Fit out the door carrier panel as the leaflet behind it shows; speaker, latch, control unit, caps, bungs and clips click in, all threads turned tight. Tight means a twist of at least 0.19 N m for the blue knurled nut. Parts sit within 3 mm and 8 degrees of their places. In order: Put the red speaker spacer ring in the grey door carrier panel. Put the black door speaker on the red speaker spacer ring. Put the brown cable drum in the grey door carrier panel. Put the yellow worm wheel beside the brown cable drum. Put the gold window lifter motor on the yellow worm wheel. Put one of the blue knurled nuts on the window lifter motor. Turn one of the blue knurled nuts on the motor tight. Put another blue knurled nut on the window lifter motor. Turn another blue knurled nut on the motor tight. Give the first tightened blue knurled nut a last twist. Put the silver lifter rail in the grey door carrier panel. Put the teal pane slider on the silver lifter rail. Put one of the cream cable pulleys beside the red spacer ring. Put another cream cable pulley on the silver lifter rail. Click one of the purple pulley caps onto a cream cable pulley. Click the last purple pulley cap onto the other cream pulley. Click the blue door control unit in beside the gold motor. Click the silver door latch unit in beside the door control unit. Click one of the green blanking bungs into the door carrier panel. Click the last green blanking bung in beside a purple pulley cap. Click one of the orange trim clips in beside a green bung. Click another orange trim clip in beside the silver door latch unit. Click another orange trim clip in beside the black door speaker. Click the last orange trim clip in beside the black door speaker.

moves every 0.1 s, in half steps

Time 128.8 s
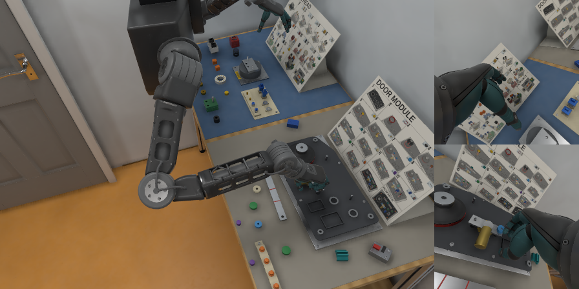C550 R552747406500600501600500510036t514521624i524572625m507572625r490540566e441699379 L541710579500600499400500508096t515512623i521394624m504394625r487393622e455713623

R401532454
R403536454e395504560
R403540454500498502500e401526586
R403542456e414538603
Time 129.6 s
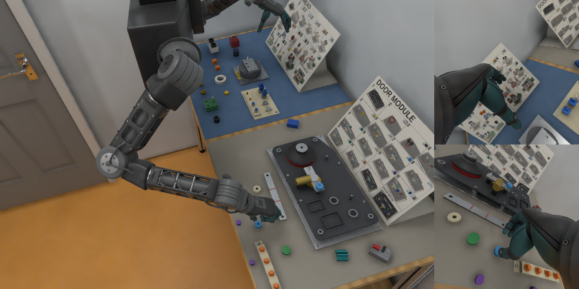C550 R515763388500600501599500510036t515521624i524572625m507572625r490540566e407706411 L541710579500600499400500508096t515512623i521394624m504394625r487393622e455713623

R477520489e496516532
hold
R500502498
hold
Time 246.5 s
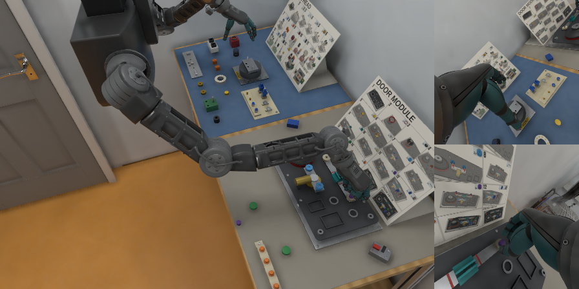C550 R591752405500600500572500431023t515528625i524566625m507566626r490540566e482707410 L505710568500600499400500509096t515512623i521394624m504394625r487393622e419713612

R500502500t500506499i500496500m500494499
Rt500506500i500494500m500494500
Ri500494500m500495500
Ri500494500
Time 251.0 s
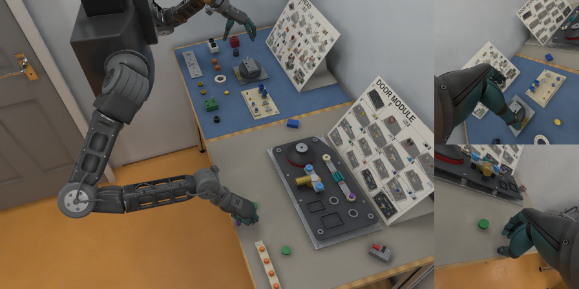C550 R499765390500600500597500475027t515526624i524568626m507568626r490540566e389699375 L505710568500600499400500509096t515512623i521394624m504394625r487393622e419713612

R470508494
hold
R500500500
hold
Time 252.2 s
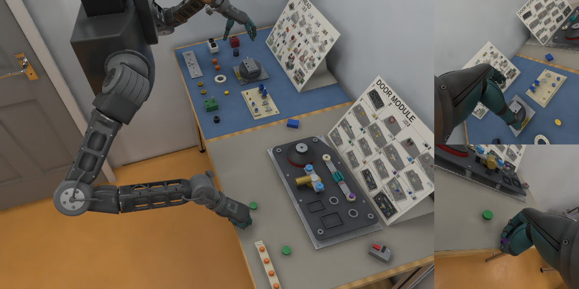C550 R496770390500600501597500476011t515532624i524558625m507558625r490540566e386698376 L505710568500600499400500509096t515512623i521394624m504394625r487393622e419713612

Rt500499500i499496500m499500500
Rt500501500i499501500m499499500
Rt501506498i499499499m499498498
R500496500t501510497i499498499m500496498r500500497
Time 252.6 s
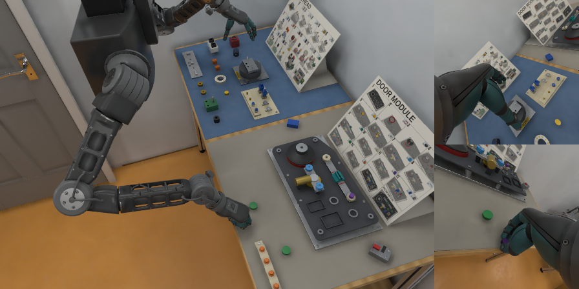C550 R496770390500600501597500476010t515533624i523558625m506558625r490540566e386698376 L505710568500600499400500509096t515512623i521394624m504394625r487393622e419713612

R504472502t501506499i500498500m500497499
R512446507t500505499i500497499r500500497
R531426520t500506499m500497499r500500497
R552422537t500507498i499496498m500496498e555506475
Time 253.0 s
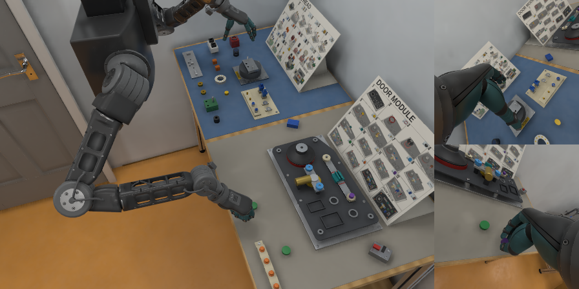C550 R500759392500600500597500476009t515533624i524557625m506557625r490540561e388697374 L505710568500600499400500509096t515512623i521394624m504394625r487393622e419713612

R573432552t500508498i499496499m500495498r500500497e584518471
R585448557r500501497e605526474
R592464561500500498500t500509497e617532483
R594472565t500510497i499495498m500495498r500501498
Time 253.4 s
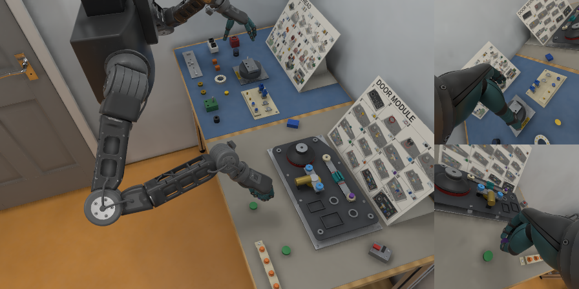C550 R517749404500600500597500476008t515534624i524557625m506557625r490541558e407702370 L505710568500600499400500509096t515512623i521394624m504394625r487393622e419713612

R594480567t500511497r500501498
R596484567500500498500
R596486567r500501499
R596484567
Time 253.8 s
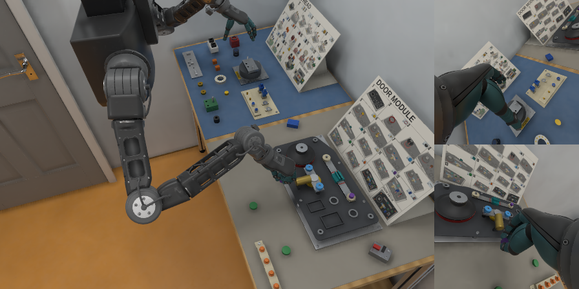C550 R536746417501600500597499476008t515534624i524557625m506557625r490542556e432710374 L505710568500600499400500509096t515512623i521394624m504394625r487393622e419713612

R596482567500500498500
R598484566
R596486567
R596488567500500498500
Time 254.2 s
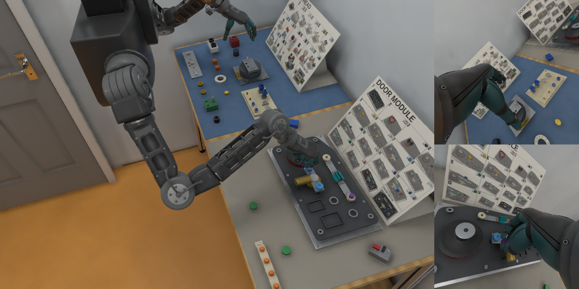C550 R556743431501600499597499476008t515534624i524557625m506557625r490542556e453716388 L505710568500600499400500509096t515512623i521394624m504394625r487393622e419713612

R596494567500500496500
R594506565
R584524559
R569540548500500498500
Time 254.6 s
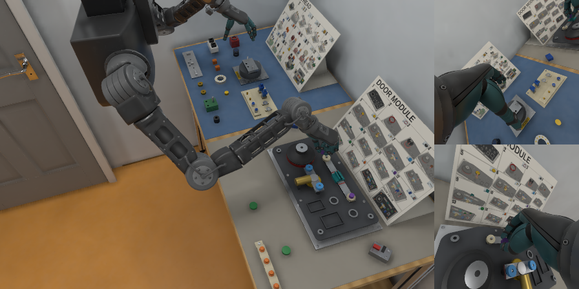C550 R574745444502600499597497476008t515534624i524557625m506557625r490542556e470715404 L505710568500600499400500509096t515512623i521394624m504394625r487393622e419713612

R544550531
R523550515
R506534504500500498500
hold
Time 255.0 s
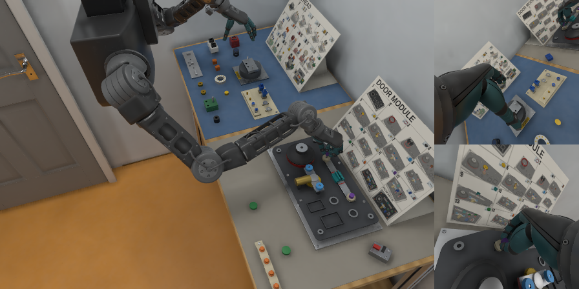C550 R579753447503600499597497476008t515534624i524557625m506557625r490542556e473715411 L505710568500600499400500509096t515512623i521394624m504394625r487393622e419713612

R500502498
hold
hold
hold
R498504500
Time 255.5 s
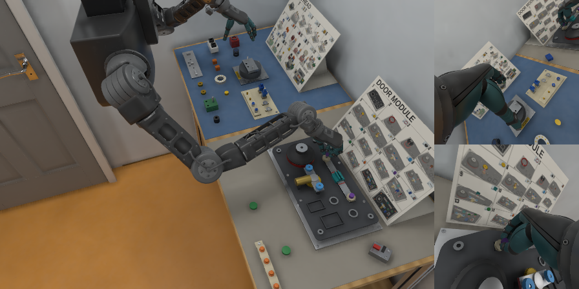C550 R579753447503600499597496476008t515534624i524557625m506557625r490542556e473716410 L505710568500600499400500509096t515512623i521394624m504394625r487393622e419713612

R498508500500500502500
R498510500
R500508500
R500510500
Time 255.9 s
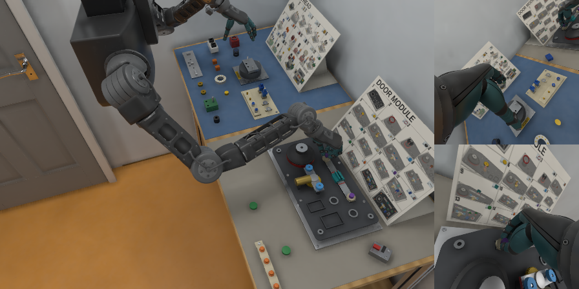C550 R579754447503600499597497476008t515534624i524557625m506557625r490542556e473716411 L505710568500600499400500509096t515512623i521394624m504394625r487393622e419713612

R498512500
R498510500
hold
hold
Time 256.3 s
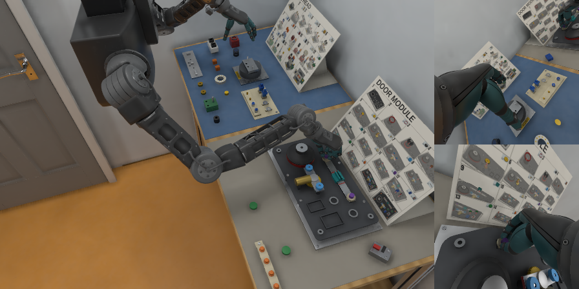C550 R579756447503600499597497476008t515534624i524557625m506557625r490542556e472716411 L505710568500600499400500509096t515512623i521394624m504394625r487393622e419713612

hold
R500498500t500505498i499497499m500497499
Rt500499500i500499500m500499500
Rt500498500i500502500m500502500
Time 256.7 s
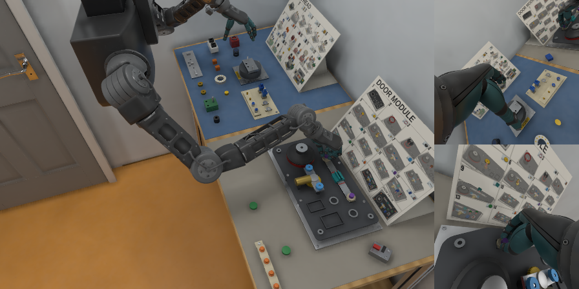C550 R579756447503600499597497476010t515533624i524557625m506557626r490542556e472716411 L505710568500600499400500509096t515512623i521394624m504394625r487393622e419713612

R500498500t500496500i500504500m500504500
R498492500502500502500t500493500i500509500m500510500r500499502
R498486500t500494500i500509500m500510500r500499505
R500482500502500504500t500497500i500506500m500506500r500498506
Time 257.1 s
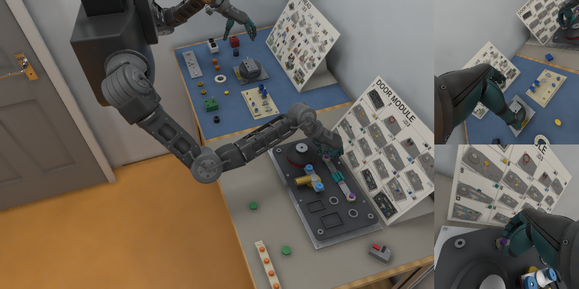C550 R578754447502600500597498476025t515526624i524566625m506567626r490541559e472716411 L505710568500600499400500509096t515512623i521394624m504394625r487393622e419713612

R500482500m500501500r500499506
Rr500499505
R500496500
hold
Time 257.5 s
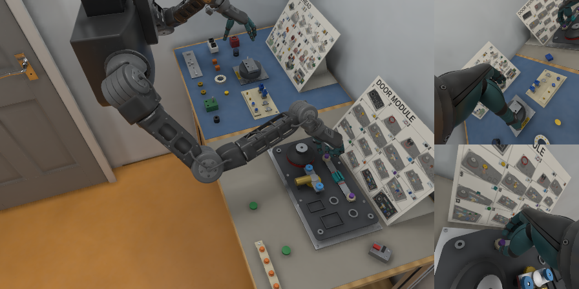C550 R578752447500600500597500476025t515527624i524567625m506567626r490540565e473715410 L505710568500600499400500509096t515512623i521394624m504394625r487393622e419713612

Rr500500501
Rt500505500i500496500m500494500
R500502500
Ri500496500
R500502500t500504500i500496500m500494499
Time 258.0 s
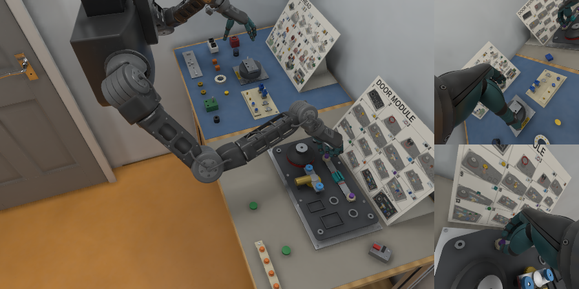C550 R578752447500600500597500476016t515531624i524563625m506561626r490540566e473715411 L505710568500600499400500509096t515512623i521394624m504394625r487393622e419713612

Rt500504500i500496500m500495500
Rt500504500i500496500m500496500
Rt500504500i500496500
R500504500t500504499i499498500m500497499
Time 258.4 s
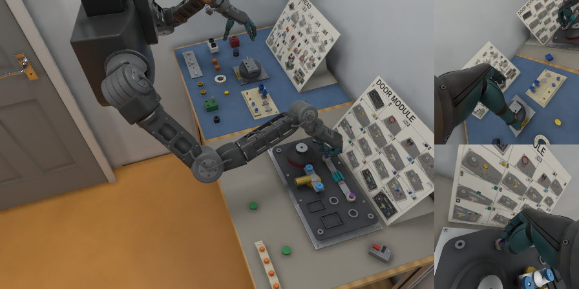C550 R578753447500600500597500476007t515535624i524559625m506557625r490540566e473715411 L505710568500600499400500509096t515512623i521394624m504394625r487393622e419713612

R500508500t501513496i499494498m499493497r500500498
R498514500t500504499i500498499m500498499r499500500
R496518500t501509497i499495498m500497498r500500498
R494524500t501507498m500498499r500500497
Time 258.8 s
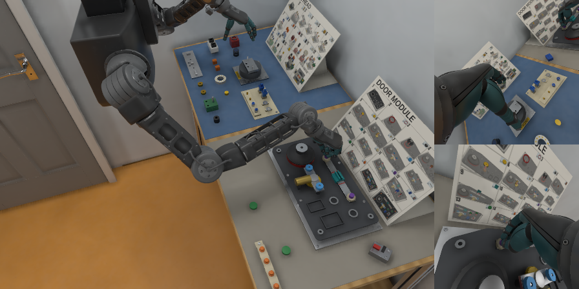C550 R578754447501600500597499476000t515542623i523555624m506552623r490540565e473716411 L505710568500600499400500509096t515512623i521394624m504394625r487393622e419713612

R492528502500500502500t501504499i500499500m500500501
Ri500499500m500499501r500500497
Rt501506498i500498500r500500497
R492516500
